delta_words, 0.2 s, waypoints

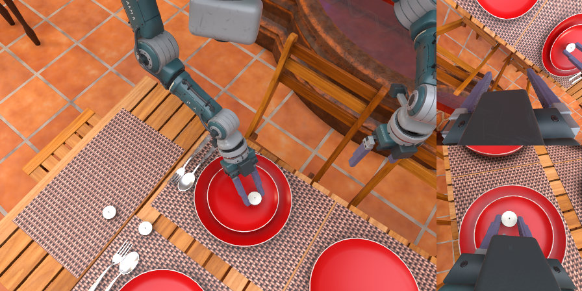R 92 861 257, 35 79 -50, -82 0 -57, 36. L 344 695 291, 0 100 0, -100 0 -10, 80. Camera 1636, 0 91 42, 100 0 0

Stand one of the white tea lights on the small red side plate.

R left 1 down 22 open 12
